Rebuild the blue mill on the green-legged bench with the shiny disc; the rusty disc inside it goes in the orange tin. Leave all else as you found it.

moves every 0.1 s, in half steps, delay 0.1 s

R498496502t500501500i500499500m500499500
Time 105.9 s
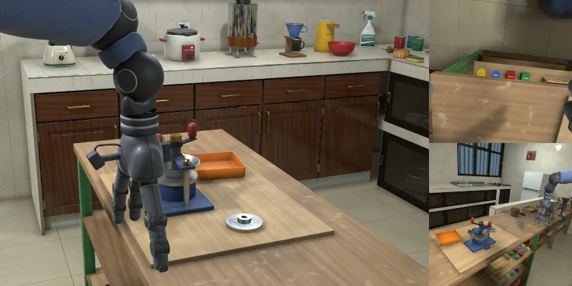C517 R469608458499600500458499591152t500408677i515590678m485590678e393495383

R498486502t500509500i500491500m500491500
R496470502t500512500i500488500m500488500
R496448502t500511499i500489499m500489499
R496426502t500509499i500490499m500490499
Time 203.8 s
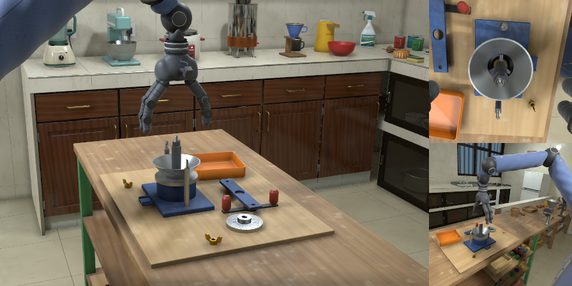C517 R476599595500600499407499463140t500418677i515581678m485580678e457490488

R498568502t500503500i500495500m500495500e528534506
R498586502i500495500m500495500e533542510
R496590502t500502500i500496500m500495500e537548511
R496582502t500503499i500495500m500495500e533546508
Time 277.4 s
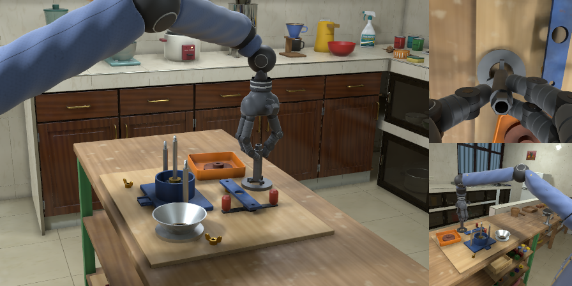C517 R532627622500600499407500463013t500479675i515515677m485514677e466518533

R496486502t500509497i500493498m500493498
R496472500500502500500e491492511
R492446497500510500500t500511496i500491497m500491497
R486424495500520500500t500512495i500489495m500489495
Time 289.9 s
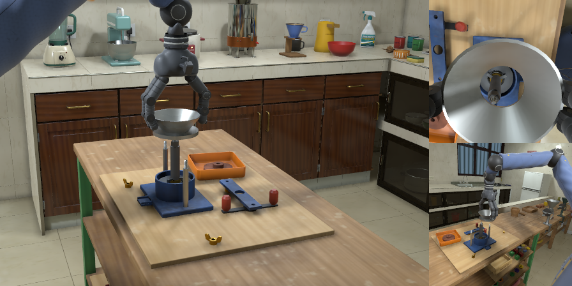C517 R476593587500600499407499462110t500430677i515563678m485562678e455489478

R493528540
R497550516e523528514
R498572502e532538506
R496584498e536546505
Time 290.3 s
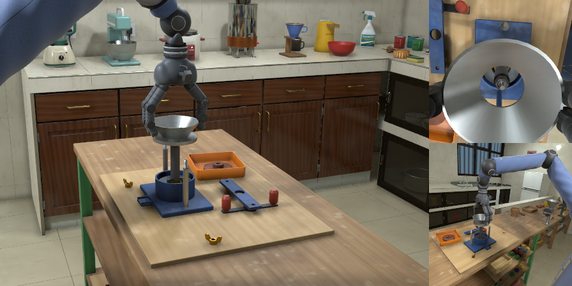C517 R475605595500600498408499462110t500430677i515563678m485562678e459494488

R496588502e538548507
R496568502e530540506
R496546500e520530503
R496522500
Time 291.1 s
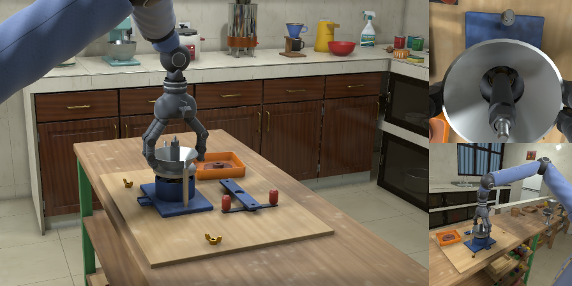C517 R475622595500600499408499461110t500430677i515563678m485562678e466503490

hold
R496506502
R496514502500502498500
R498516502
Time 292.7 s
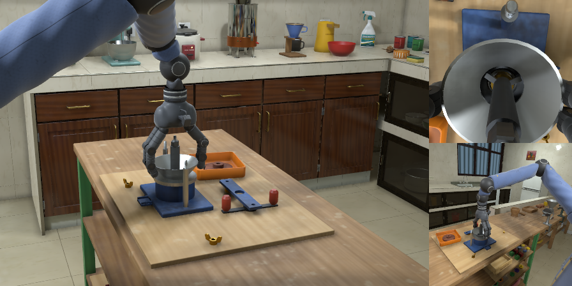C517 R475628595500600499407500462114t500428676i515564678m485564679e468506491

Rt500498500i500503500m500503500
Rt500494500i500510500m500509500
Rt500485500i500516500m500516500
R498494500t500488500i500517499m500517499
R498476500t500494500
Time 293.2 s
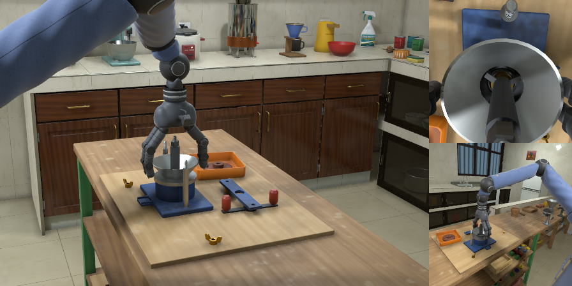C517 R475628595501600499407500462143t500414676i515580678m485579679e468506491

R498452502i500505500
R498426502i500501500m500501500e476462494
R502408500e468454494
R520402501e468458496
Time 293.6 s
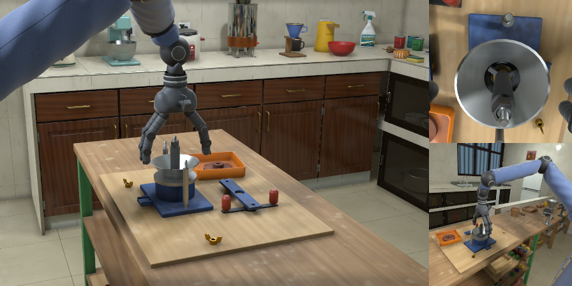C517 R476613595501600499407500462147t500414676i515584678m485584678e463497489

R542410501e474468504
R568434503e483480515
R586462502
R596490503
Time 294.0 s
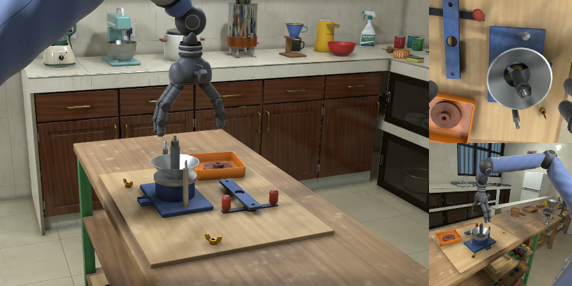C517 R490598595500600499407500462147t500414676i515584678m485584678e458492491

R598512503
R590536502
R582554502e526538534
R564570500
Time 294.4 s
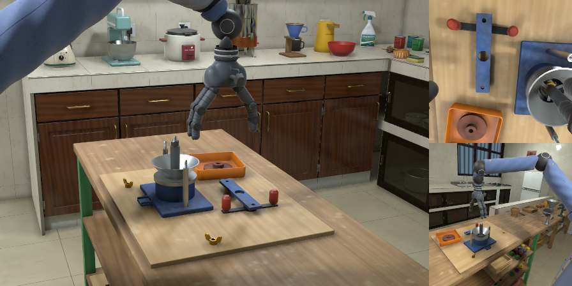C517 R511605596499600499407499462147t500414676i515584678m485584678e462499498

R546574501
R524564502
R508546501
R500520500
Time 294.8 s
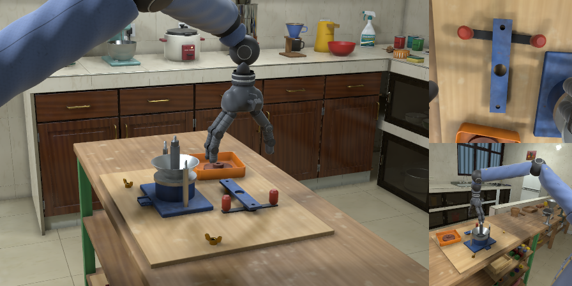C517 R518619596500600499407499462147t500414676i515584678m485584678e468507500

R496506500
hold
R496498502500498500500
R498498502
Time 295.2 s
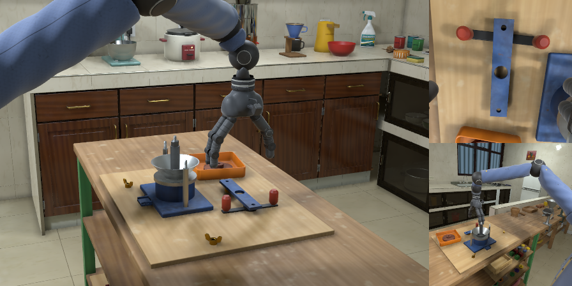C517 R518620596500600499408500462147t500414676i515584678m485584678e468507500

hold
hold
hold
R496506502t500509500i500491500m500491500
R496518502t500513500i500487500m500488500
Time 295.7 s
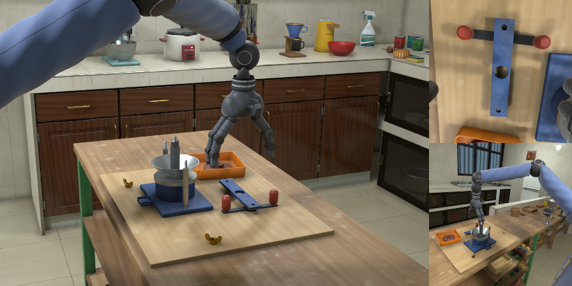C517 R518621596500600499408500462147t500414676i515584678m485584678e468508500

R496526500500502500500i500488500m500488500
R498528500t500507500i500488500m500489500
R496534502t500504500i500488500m500488500
R496540502t500505500i500488500m500488500
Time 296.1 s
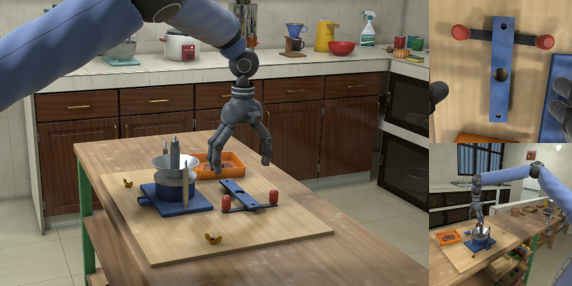C517 R518627596500600499407500462118t500428677i515568678m485568678e471512500

R498542502t500506500i500488500m500488500e513524509
R498540500t500508500i500488500m500488500
R496540500t500509500i500488500m500488500
R498536500t500509500i500488500m500488500e520540501
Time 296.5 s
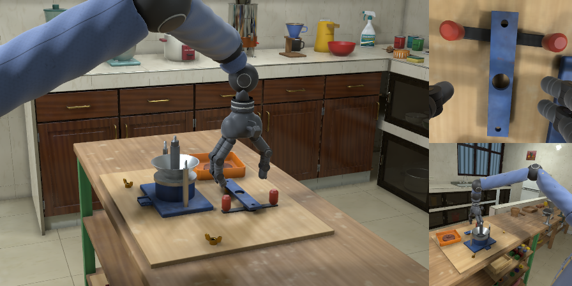C517 R518637596500600499407499462095t500435677i515553678m485554678e473516500

R498528500t500509500i500488500m500488500e522544498
R498524500t500509500i500488500m500488500e520540497
R496516502t500509500i500488500m500488500e512526501
R496512502t500511500i500488500m500488500e508518505
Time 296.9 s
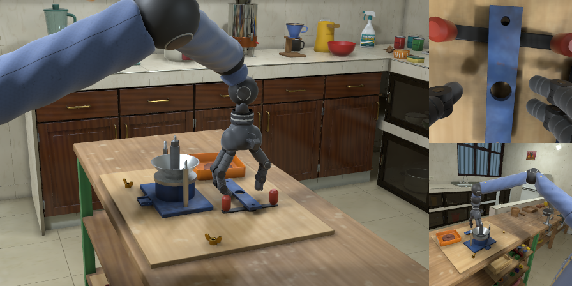C517 R518644596500600499407499462071t500446677i515539678m485540678e477523499

R496504502t500512500i500488500m500488500
Rt500512500i500488500m500488500
Rt500512500i500489500m500489500
Rt500512500i500499500m500499500
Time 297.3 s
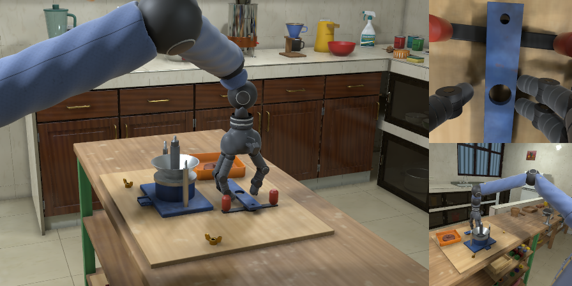C517 R518645596500600499407500462043t500460677i515526678m485526678e477524499

Rt500512500i500503500
Rt500509500
Rt500505498i500492498m500491498
Rt500509495i500485496m500483495
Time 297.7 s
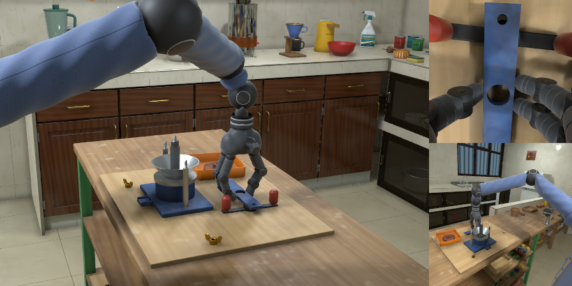C517 R518645596500600499407500462034t500470677i515527678m485527679e477524499

Rt500515493i500480494m500478493
R498494500t500518493i500485495m500483494
R498486502t500519494
R498472502i500487496m500485495
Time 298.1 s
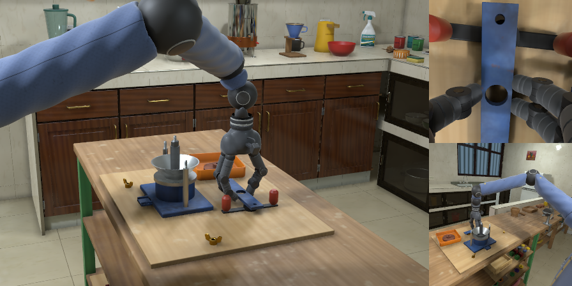C517 R518645596500600499407500462030t500469676i515521678m485522678e477523499

R496450502
R492426501
R482408501
R470400500e468438502
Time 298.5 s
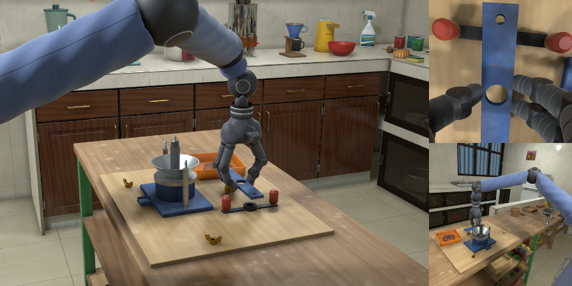C517 R517633596500600500407500462030t500469676i515521678m485522678e474516497

R458400499e462432499
R446406500e466446494
R436414500e471456486
R426422499e473460484
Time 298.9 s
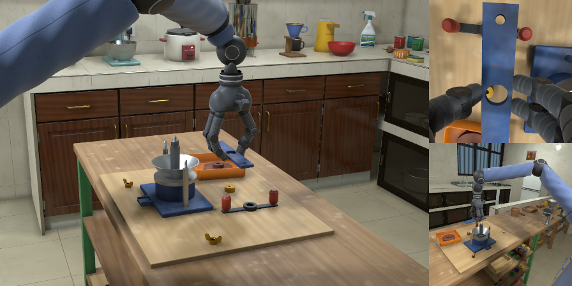C517 R509615596501600499407500462030t500469676i515522678m485522678e467505495

R414434498e477464482
R408446500e475466484
R404460501e473464486
R406476499e481476489
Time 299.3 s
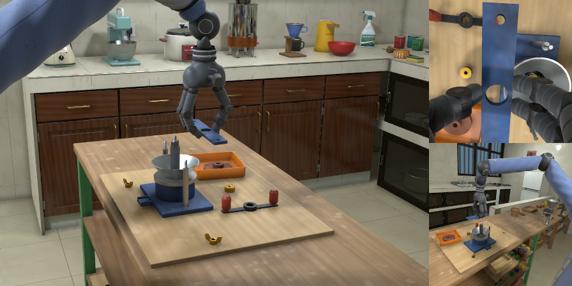C517 R489600595501600499407501462030t500469676i515522678m485522678e459493489

R428496501e497494492
R454514501e508508497
R478512500e508510499
R492502499
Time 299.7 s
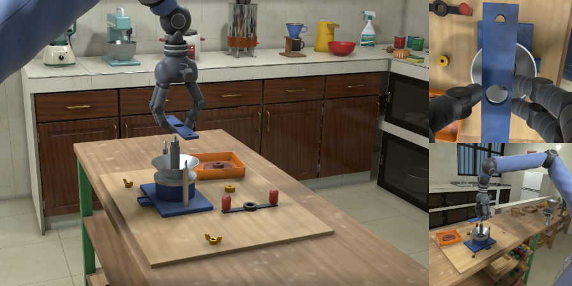C517 R475600595501600499407501462030t500469676i515522678m485522678e458492487

hold
hold
R492504501496500502500
R488516499494502502500
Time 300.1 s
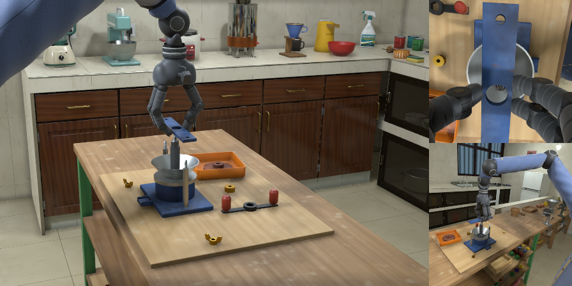C517 R475601594500600499407500462030t500469676i515522678m485522678e458492487

R492524499
R496526500
R498524500
R498520500
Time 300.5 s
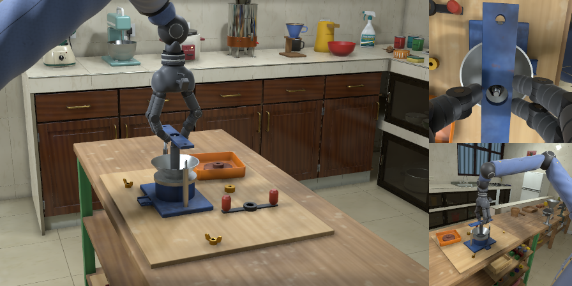C517 R474606594499600496407498463030t500469676i515522678m485522678e460494490

R496516502
R496512502
hold
hold
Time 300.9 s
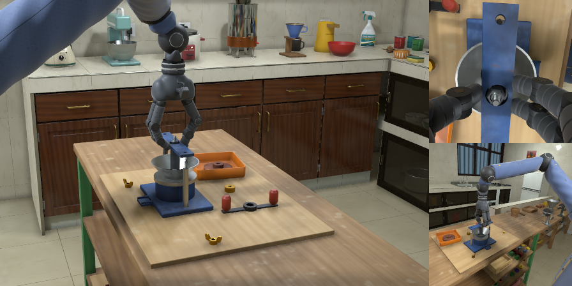C517 R474611594500600496407498463030t500469676i515522678m485522678e462497490

hold
R498498502
hold
R498500502
R498504502500500502500
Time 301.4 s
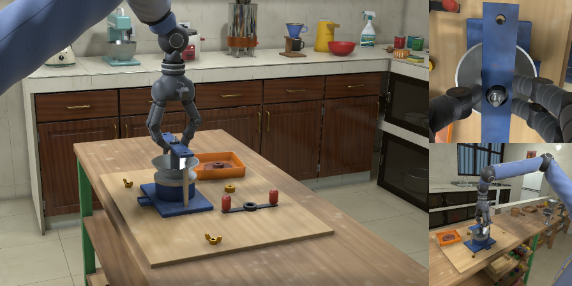C517 R474611594500600496407498463030t500469676i515522678m485522678e462497490

R498506502498500504500i500485495m500484494
R498510502
R498514502e506508504
R498516500e506508502
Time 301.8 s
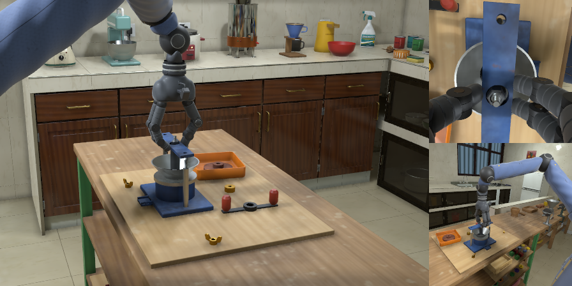C517 R474612594498600496407497463030t500470676i515522678m485522678e462498491

R498520500e510514503
R498518502e510514503
R498516502t500513496i500487495m500486495e510514503
R496520500e512516503
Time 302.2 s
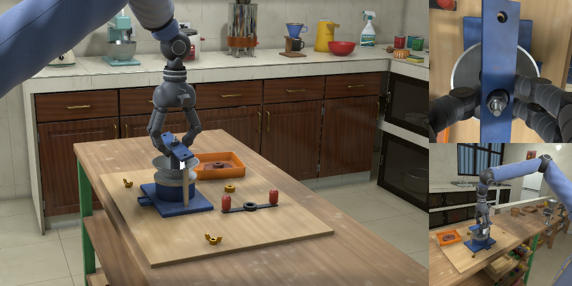C517 R474616594498600496407497463023t500474674i515519677m485519677e464499492

R496518500t500513497i500486495m500487496e510514501
R494508500t500513497i500492498e506508500
R494504500t500513496
Rt500514495
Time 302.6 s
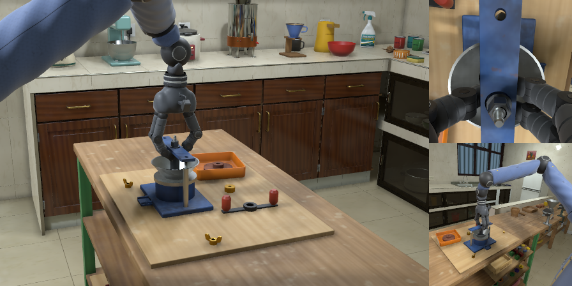C517 R474619594498600496407497463013t500476675i515512675m485511675e465501492

Ri500493498m500493498
hold
hold
R496500500498502496500t500511497i500494498m500494499
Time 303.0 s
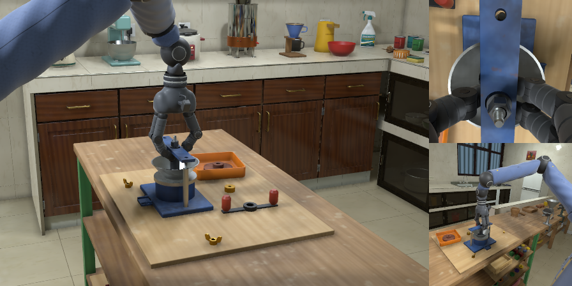C517 R474619594498600496407497463013t500476674i515512675m485512675e465501492

R496498502499502492500t500508498i500497499m500497500
R496500502498502494500t500505499i500498500m500498500
R498500502498502496500t500504499i500499500m500499500
Rt500503499i500499500m500499500
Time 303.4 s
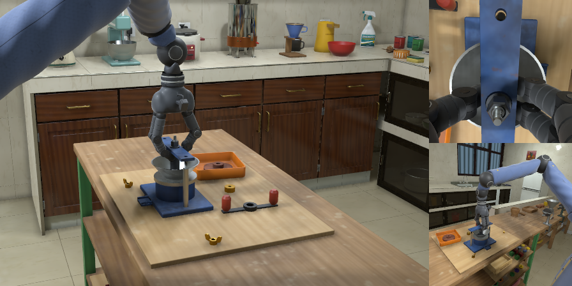C517 R474619594502600495406500465014t500476675i515513676m485513676e464500494

Ri500499500m500499500
Rt500502500m500499500
Ri500499500m500499500
R496496500t500501500i500499500
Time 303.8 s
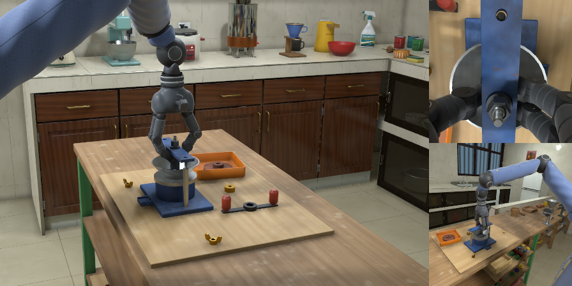C517 R474619594503600495406500465016t500476675i515514677m485514677e464500494

Rt500504499i500497499m500498499
hold
R498500502t500502500i500499500m500499500
R498506502t500499500i500501500m500501500
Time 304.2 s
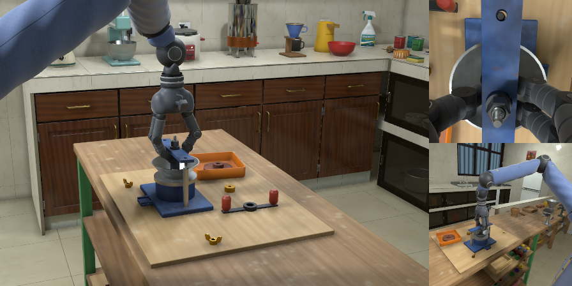C517 R474619594503600495406500465016t500475676i515514677m485514677e464500494

R496508500t500498500i500502500m500502500
R496506500t500497500i500503500m500503500
R498502502t500497500i500504500m500504500
R498500502t500492499i500515500m500515500
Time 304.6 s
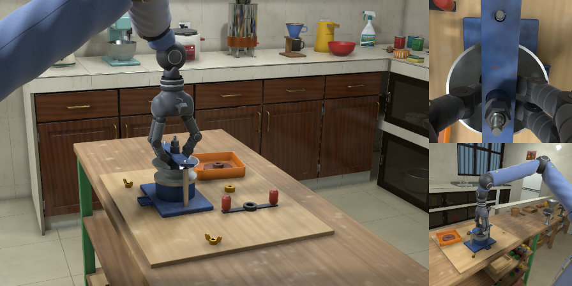C517 R474622594502600495406500465023t500471676i515517677m485517677e465501494

Rt500483500i500523500m500523500
R498498500t500486500i500524499m500525499
Rt500495500i500513500m500514500
Rt500503500i500502500m500502500
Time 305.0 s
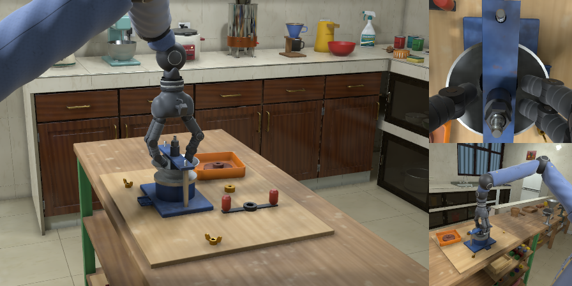C517 R474622594503600495406501465060t500457676i515539677m485540677e465501494

R498498502i500497501m500496501
hold
Ri500500501m500500501
R498492500i500499500m500499500
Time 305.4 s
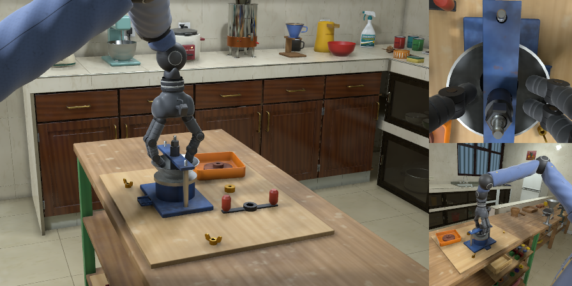C517 R474622594503600495406501465056t500461676i515539678m485538678e465501494

R498486500t500508499i500494499m500494499
R496472502t500503500i500496500m500496500
R496456502t500508499i500493499m500493499
R498444500t500517496i500486497m500486497e480474493
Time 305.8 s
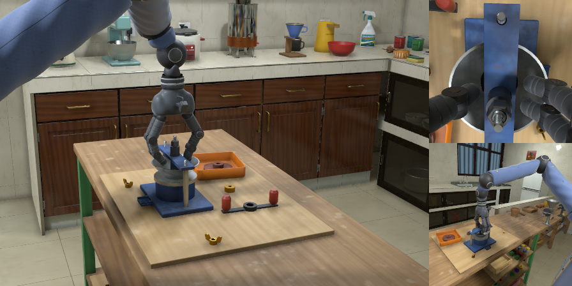C517 R474618594503600495406501465047t500465676i515535678m485535678e463499493

R498436496500498500500t500498500i500501500m500501500e477468488
R503446482i500504501m500504501
R511470463500498500500t500489503
R520498439502496502500
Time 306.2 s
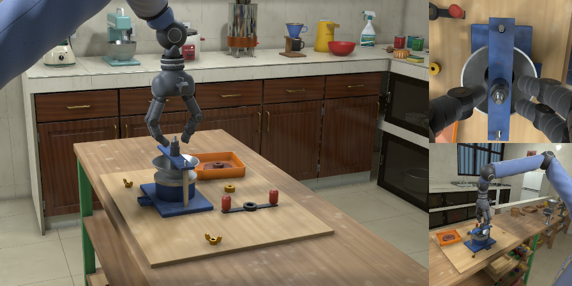C517 R475606591503600495407501464044t500466676i515533678m485532678e459493487

R528520420502496502500e511518425
R530534414500496502500
R526540416500496500500
R526546416500496500500
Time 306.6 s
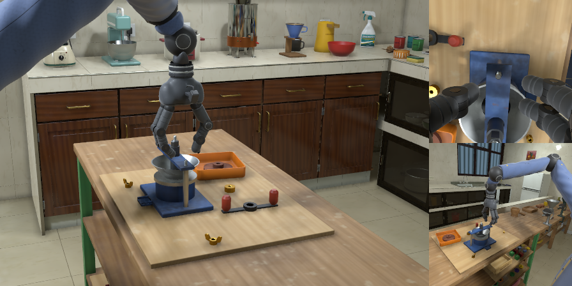C517 R482612574501600496408500461048t500464677i515534678m485534678e462498469

R526550416502494500500e511536423
R526552418502494502500e509536426
R528552418e509540428
R528554420500496500500e509542432
